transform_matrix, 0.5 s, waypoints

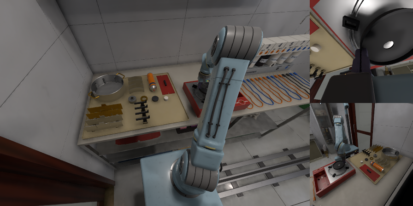R 514 -244 124, 0 0 -100, -26 -97 0, 1. Base. Head -12 51. Camera 15 168 648, 62 -13 -77, -21 -98 0
matrix: 0.965 -0.261 -0.003 0.514 -0.261 -0.965 0.003 -0.244 -0.004 -0.003 -1.000 0.124; gripper: 0.001
base: 0.000 0.000 0.000
head: -0.208 0.882

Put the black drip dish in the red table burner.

matrix: 0.965 -0.262 -0.001 0.517 -0.262 -0.965 -0.001 -0.256 -0.001 0.001 -1.000 0.116; gripper: 0.000
